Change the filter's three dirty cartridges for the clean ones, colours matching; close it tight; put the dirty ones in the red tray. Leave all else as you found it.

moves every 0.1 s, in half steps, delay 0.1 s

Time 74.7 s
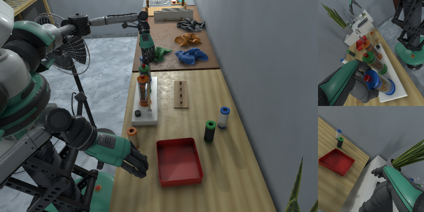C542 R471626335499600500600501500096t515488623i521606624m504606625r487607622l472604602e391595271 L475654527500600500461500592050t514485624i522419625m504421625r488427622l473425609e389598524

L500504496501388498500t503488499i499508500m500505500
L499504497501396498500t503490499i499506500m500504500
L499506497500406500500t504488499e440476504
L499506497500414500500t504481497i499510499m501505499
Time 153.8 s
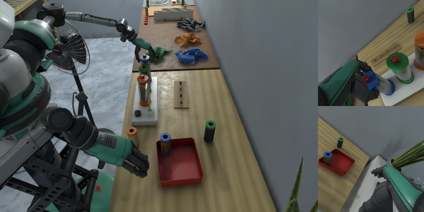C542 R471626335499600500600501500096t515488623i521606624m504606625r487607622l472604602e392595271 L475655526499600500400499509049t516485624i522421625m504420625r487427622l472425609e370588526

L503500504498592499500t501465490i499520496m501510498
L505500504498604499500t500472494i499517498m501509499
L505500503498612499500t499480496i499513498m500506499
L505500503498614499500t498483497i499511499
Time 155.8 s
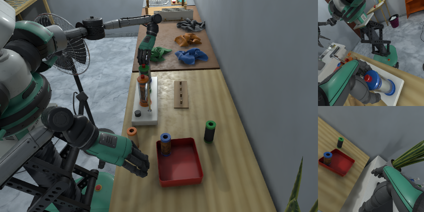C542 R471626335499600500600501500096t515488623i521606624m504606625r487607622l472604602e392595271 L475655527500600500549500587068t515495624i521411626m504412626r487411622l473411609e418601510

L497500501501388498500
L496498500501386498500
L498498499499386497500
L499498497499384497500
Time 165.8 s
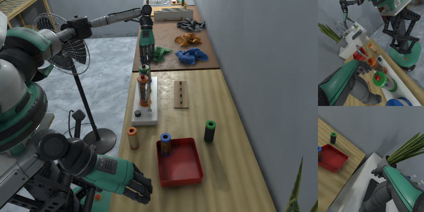C542 R474626319499600500600501500096t515488623i521606624m504606625r487607622l472604602e394595256 L476639504500600500497500600077t516499624i521407626m504408625r487407622l472406607e400597506

hold
hold
hold
L498522499
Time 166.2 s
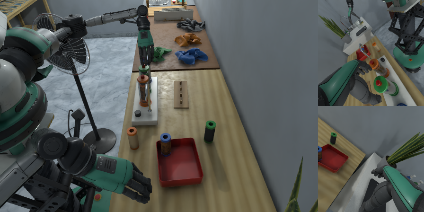C542 R474626319499600500600501500096t515488623i521606624m504606625r487607622l472604602e394595256 L476639502500600500491500600077t516499624i521407626m504408625r487407622l472406607e398597507

L497542501
L497550501
L500550500
L499548497
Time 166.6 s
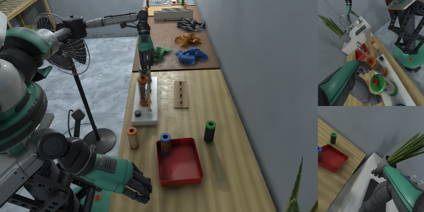C542 R473626319499600500600501500096t515488623i521606624m504606625r487607622l472604602e394595256 L475646502500600500491500600077t516499624i521407626m504408625r487407622l472406607e397598507

L498540499500504500500
L498524499500530500500
L500508500498558499500t499497500i500502500m500503500r500502500
L502498501498572499500t499495500i500504500m500505500r500504500l500502501
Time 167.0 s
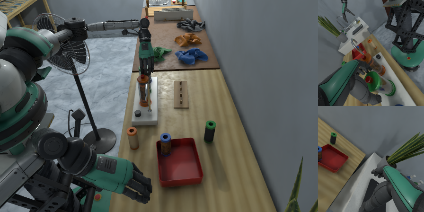C542 R473626319499600500600501500096t515488623i521606624m504606625r487607622l472604602e394595256 L475654501500600500500500600077t516499624i521407626m504408625r487407622l472406607e400601506

L502496501500568500500m500505500e562502472
L501496498502544501500t500496500i500504500r500504500l500503501
Lt500495500i500502500l500504501
L497498501t501481499i499509500m500505500
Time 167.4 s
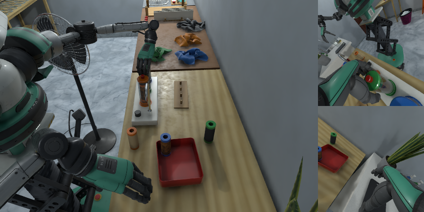C542 R474626319499600500600501500096t515488623i521606624m504606625r487607622l472604602e394595256 L476654501500600500542500591067t515495624i521412626m504413625r487411622l472408608e411602501

Lt500497500i500503500m500504500r500504500l500504501
Li500507500m500508500r500509500l500506500
Lm500505500r500511500
Lm500505500r500505500l500504500
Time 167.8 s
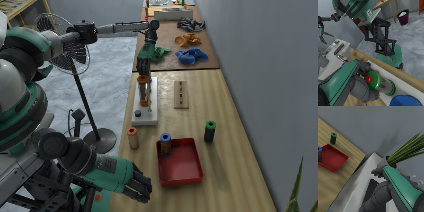C542 R474626319499600500600501500096t515488623i521606624m504606625r487607622l472604602e394595256 L475654502500600500543500590056t515489624i521417626m504418625r487416622l472414609e411602501

Lt500496500m500501500r500504500l500506500
Lt502470495i499515498m500507499
Lt505448482i499527493m500513496
Lt508439471i499535489m500518494
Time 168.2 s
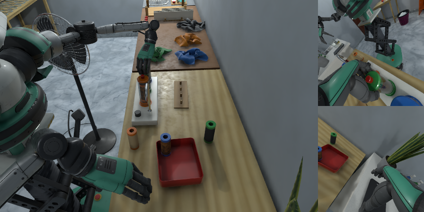C542 R474626319499600500600501500096t515488623i521606624m504606625r487607622l472604602e394595256 L475654501500600500543500590051t515487624i521420626m504421625r487423622l473421609e411602501

Lt507445475i499534490
Lt507448477m501520494r500504500l500504500
Lt506454483i499529493m501516496
Lt505462488i500525495m501514497
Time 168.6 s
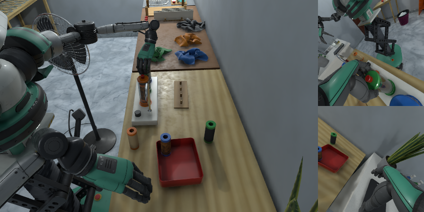C542 R474626319499600500600501500096t515488623i521606624m504606625r487607622l472604602e394595256 L475654502500600500543500590049t514484624i521420626m504421625r487426622l472424609e411602501

Lt504469492i500520496m500512498
L499500497499498502500t503477496i499516498m500509499
L498500499500484500500t502486498i499511499m500507499
L498500499500468500500t501492499i499508499m500505499
L500500500498460499500t503493499i499506499m500504499
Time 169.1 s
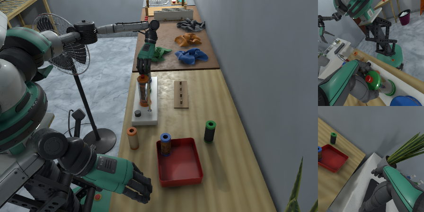C542 R474626319499600500600501500096t515488623i521606624m504606625r487607622l472604602e394595256 L475654502500600500540500592050t513486625i521420626m504421626r487428622l472426609e410602501

L500500500500458500500t506490499i499507499m500505499
L500500500500458500500t509481498i499511499m500506499
L497500501500458500500t510469494i499518497m500508498
L495500502500458500500t512461490i499521496m500510498
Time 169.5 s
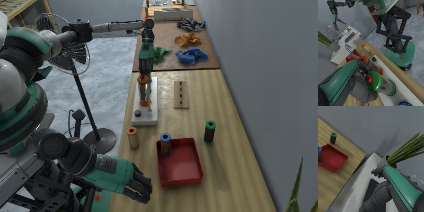C542 R474626319499600500600501500096t515488623i521606624m504606625r487607622l472604602e394595256 L476654501500600500512500599049t509487624i522421625m504424625r487428622l472426609e404601504

L493500501500454500500t514465491i498520496m501508498
L494500499500436500500t517470493i498517497m501507498
L494502499500414500500t518476496i497514498m501506499
L493502497502400501500t518482497i497511498m500504499
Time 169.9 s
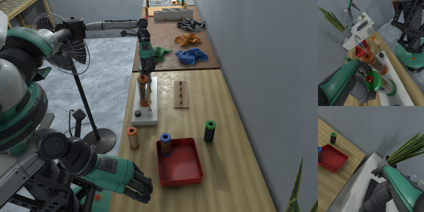C542 R474626319499600500600501500096t515488623i521606624m504606625r487607622l472604602e394595256 L476654502500600500477500597047t507485624i523421625m504424625r487428622l472426609e394599508

L491502496502394501500t512486499i498509499m500502500
L490502493500400500500t507489499i499507499m500501500
L492504489500408500500t506488499i500509499e440466500
L495504488500414500500t506482497i501512498m501503499e454478498
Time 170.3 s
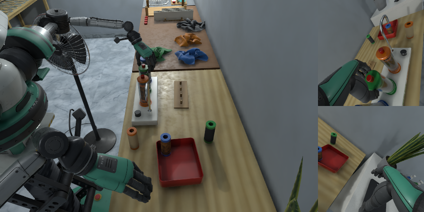C542 R474626319499600500600501500096t515488623i521606624m504606625r487607622l472604602e394595256 L476654503500600501418499557049t515487624i519420625m503424625r487428622l472426609e376590510

L495504488500420500500t507474496i501516498m501506499
L496504489500422500500t508468493i501519497m501507498
L497504488500422500500
L500504487500420500500t509470493
